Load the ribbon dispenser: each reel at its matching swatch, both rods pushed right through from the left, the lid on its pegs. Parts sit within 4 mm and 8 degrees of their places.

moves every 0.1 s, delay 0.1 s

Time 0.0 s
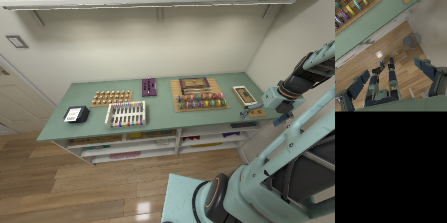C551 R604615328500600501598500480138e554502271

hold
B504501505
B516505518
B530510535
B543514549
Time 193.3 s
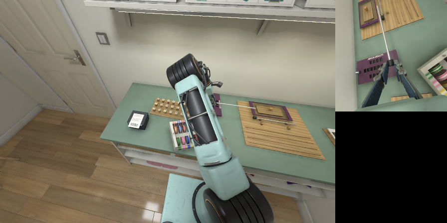C551 R575655396551586500482510402020e507551325

R453500475498498500500
R453500475498497500500
R453501476498497500500
R452501475498497500500
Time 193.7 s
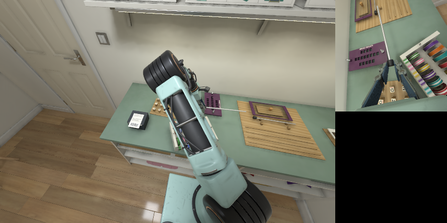C551 R554655385551586502488509401020e494545314

R453500475498497500500
R452500475498497500500
R453500475498496500500
R453501475499496501500
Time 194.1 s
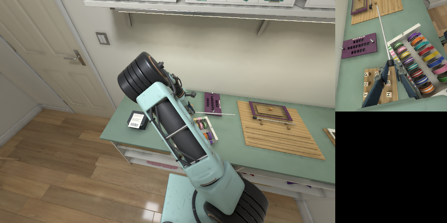C551 R533656373551586503493507401020e483541302

R453501476499496500500
R453500476498496500500
R452500475498496500500
R452501475499496500500
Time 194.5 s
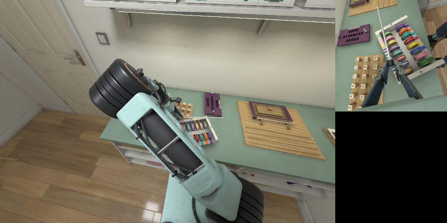C551 R512656362550586505499506400020e475540290

R453501475498496500500
R452501475498496500500
R453501476499496500500
R452501475499496500500
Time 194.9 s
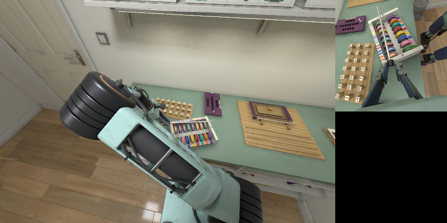C551 R491656351550586506506504400020e469540279

R454501475498497500500
R453501476499497501500
R453500476499496500500
R452500475499496500500
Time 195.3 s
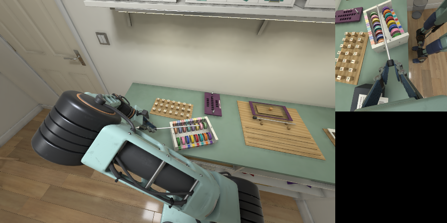C551 R471656339549587508511502401020e464542270

R453501476499497500500
R453501476499497501500
R452503475499497501500
R454505476499498500500
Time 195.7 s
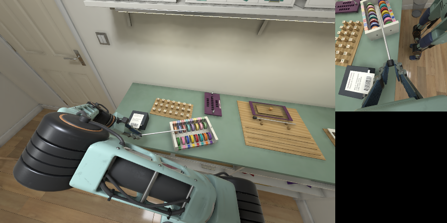C551 R450656328549587509516501401020e460548265

R456510476499498500500
R463518480499498503500
R473525485499499506500
R487525492499500506500
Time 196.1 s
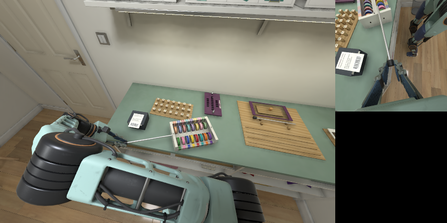C551 R432662318547588509519500402020e456557263

R498520498499500505500
R502511500
R501503500
hold
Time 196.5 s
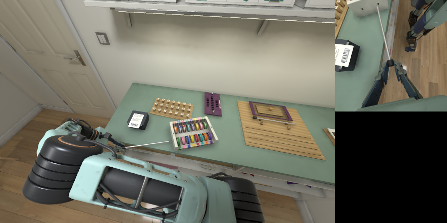C551 R430669317542590508519500402020e455557263

hold
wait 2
R501500501
hold
hold
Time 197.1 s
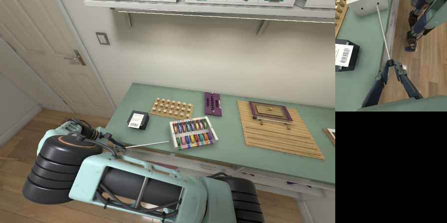C551 R431669317542590508519500402020e456557263

hold
R505505499500500499500
R509512498501500497500
R508515498501500496500
R505514498501500496500
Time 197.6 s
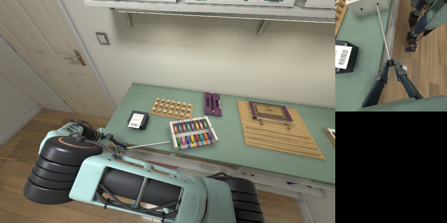C551 R433673316544589509519500402020e454560263

R504510499501501497500
R504506500500500498500
R502502501500500499500
hold
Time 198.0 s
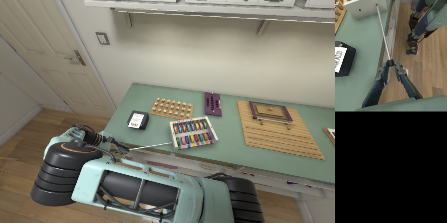C551 R435677316548587509519500402020e453564263

hold
hold
R504499500
R507499501
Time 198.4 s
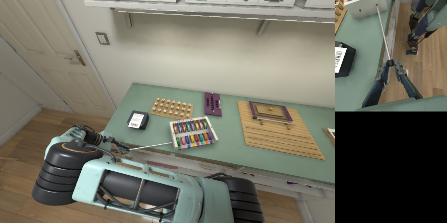C551 R435677316548587509518500402020e454563263

R509499502
R510500502
R515500503
R521501504500500499500
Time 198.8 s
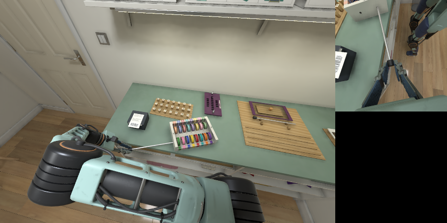C551 R440677317548587509519500402020e454560263

R530501505
R536501506500500499500
R539501506
R538501506500500499500
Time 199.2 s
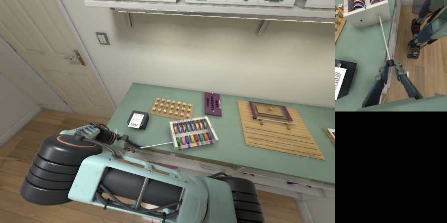C551 R455677320548587509519500402020e457555263

R536501506
R532500506500500499500
R520500503
hold
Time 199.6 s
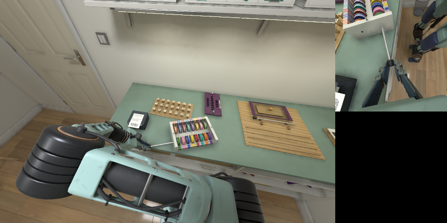C551 R468678323549587510519500402020e458551265

hold
hold
hold
hold
R509500503
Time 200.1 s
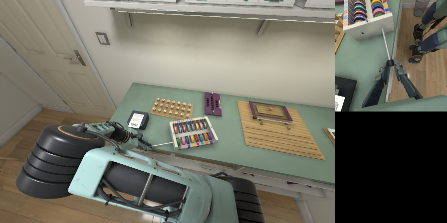C551 R468678323549587510519500402020e458551265

R519500505500501500500
R527500507500501500500
R531500506
R533499506
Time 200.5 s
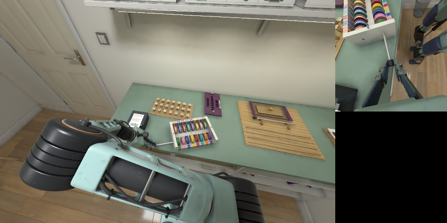C551 R479678325549587509518500402020e460548268

R533499506
R526500505
R519500503
R509500501
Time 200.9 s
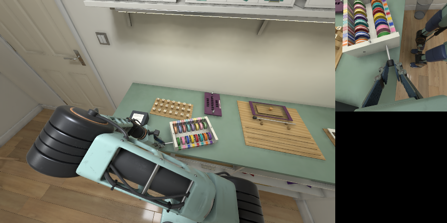C551 R490678327549587509518500402020e462546271

R503500501
hold
hold
R507499501
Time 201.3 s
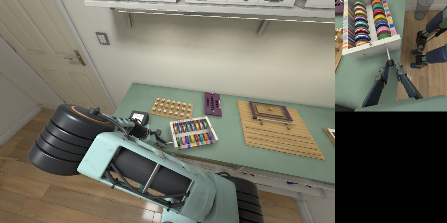C551 R491678328549586509518500402020e462546271

R514499502
R516500503
R515500503
R512500502
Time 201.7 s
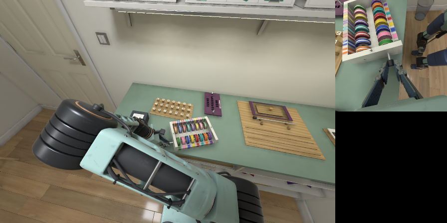C551 R497678329549587509518500402020e464545274

R509500502
R508500501
R507500501
R506500501
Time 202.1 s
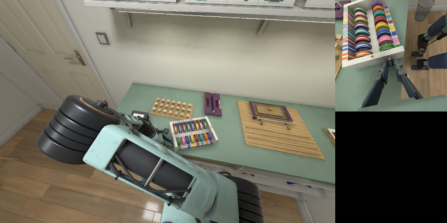C551 R501678330549586509518500402020e465545275

R505500501
hold
hold
R501500500500500500511
hold
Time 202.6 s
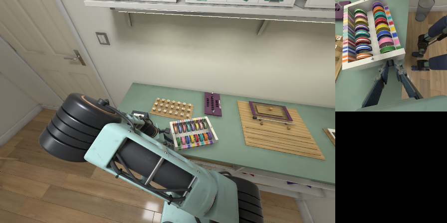C551 R502678330549587509518500402020e465544276

R501500500
hold
R499497500
R496485499
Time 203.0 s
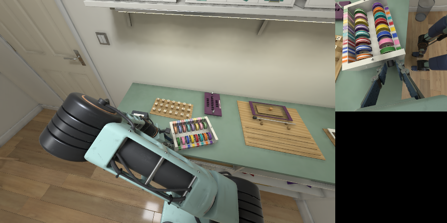C551 R503678330549587509518500402032e465544276

R492470498
R489457499
R493453500
R515466506500501499500
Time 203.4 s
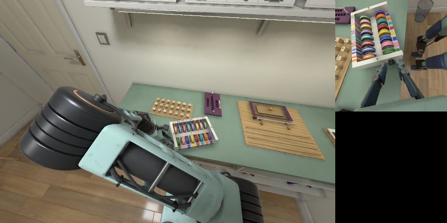C551 R499663330549587510519501402032e471532268

R539482514500502499500
R551493518500503499500
R553498517501503499500
R553500516501503500500
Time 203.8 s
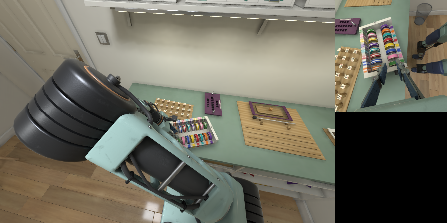C551 R516656335550586508515501401032e477528276

R552500517501503500500
R553500518502504499500
R551500517502504499500
R551499516501504500497
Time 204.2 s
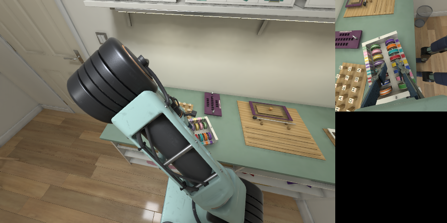C551 R539656344550586507510503401032e485528289

R552499517501504500500
R553500518502504500500
R551500517502504500500
R552500517502504500500
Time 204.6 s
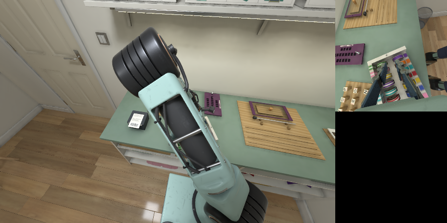C551 R562656351550586505503504400029e497529303

R552500517502504499500
R553500517502504499500
R551500517502504500500
R551500517502504500500
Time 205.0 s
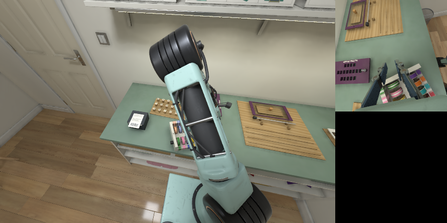C551 R586656359551586504496506400029e511532314

R551500517502504500500
R551500517502504500500
R552500517502503500500
R552500517502503500500
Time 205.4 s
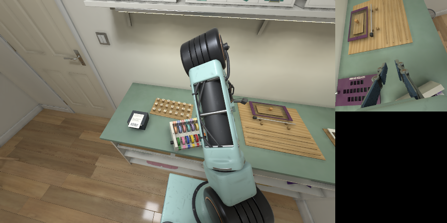C551 R608656367551586502490508401029e528537323

R553500518502504500500
R553502518502504500500
R552505517501503499500
R550510516501503499500
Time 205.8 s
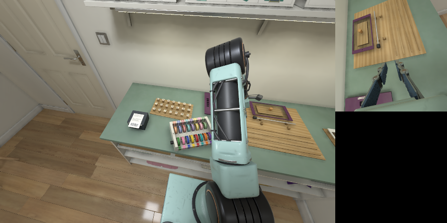C551 R632657375551586500484510402029e546546329

R548516516502502500500
R545521515502502500500
R540523513502502499500
R530522511
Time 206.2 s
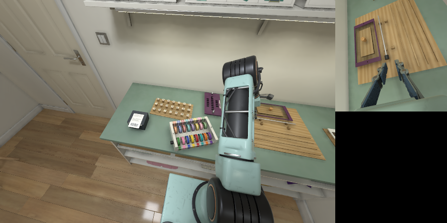C551 R652664382551586499480511403029e563562333

R520518508
R510509504501500500500
R502503502501500500500
hold
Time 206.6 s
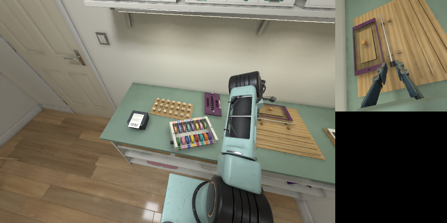C551 R660670385551586499479511403029e568569333

hold
R501504498
R502508497500499500500
R501513498
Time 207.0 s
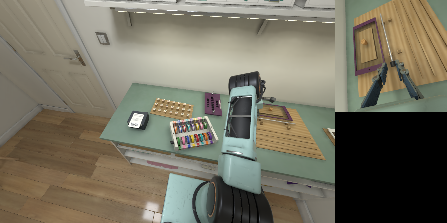C551 R660671385551586500479512403029e569569333

R500514501
R500515502
R501515502
R500513501
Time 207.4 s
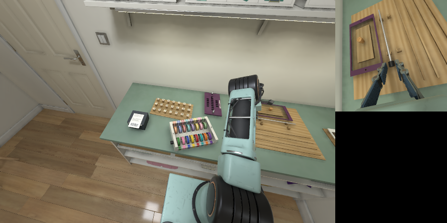C551 R661678385551586500480512403029e570575333

R500508501501500500471
hold
R500500500
hold
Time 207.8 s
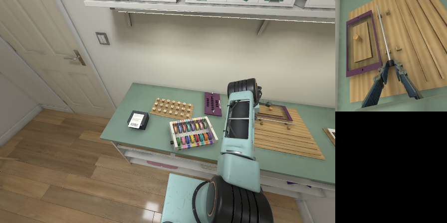C551 R661680385551586500479512403021e570576334

hold
R500494500
R500486499
R499474499
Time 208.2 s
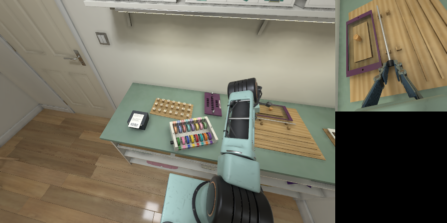C551 R661679385551586501480513403020e569573333

R497464499499499500500
R489457498
R478457495500499500500
R463471493501498500500
